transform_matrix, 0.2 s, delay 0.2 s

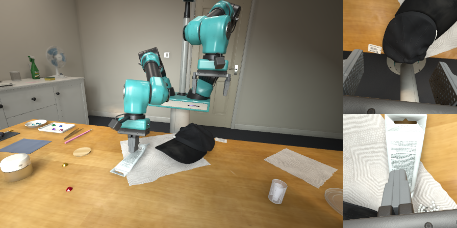R 863 -4 803, 20 2 -98, 7 -100 0, 0. L 729 228 998, 0 0 -100, 0 -100 0, 94. Camera 1306 229 1089, -93 -22 -31, -24 97 4
right matrix: 0.977 0.069 0.203 0.863 0.067 -0.998 0.016 -0.004 0.204 -0.002 -0.979 0.803; gripper: 0.000
left matrix: 1.000 -0.001 0.001 0.729 -0.001 -1.000 -0.001 0.228 0.001 0.001 -1.000 0.998; gripper: 0.094

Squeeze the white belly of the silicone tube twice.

right matrix: 0.976 0.069 0.206 0.864 0.067 -0.998 0.016 -0.004 0.207 -0.001 -0.978 0.775
left matrix: 1.000 -0.001 0.000 0.729 -0.001 -1.000 -0.001 0.228 0.000 0.001 -1.000 0.997
